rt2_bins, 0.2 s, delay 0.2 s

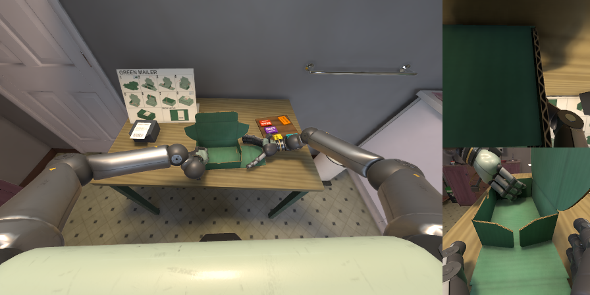R 551 -142 845, -1 96 -29, 100 2 3, 126, tips 0 -81 142, 23 83 141, 0 80 143, -23 80 143. L 557 100 837, 75 6 -66, -1 100 7, 8, tips 0 17 143, 23 -12 145, 0 -8 145, -23 -4 145. Base. Camera 128 -2 1459, 59 -2 -80, -3 -100 0

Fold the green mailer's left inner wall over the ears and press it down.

0 119 124 146 107 101 159 20 128 128 128 128 122 128 128 124 128 128 124 128 128 128 128 128 128 128 255 128 128 128 128 128 128 128 128 128 128 128 128 128 128 128
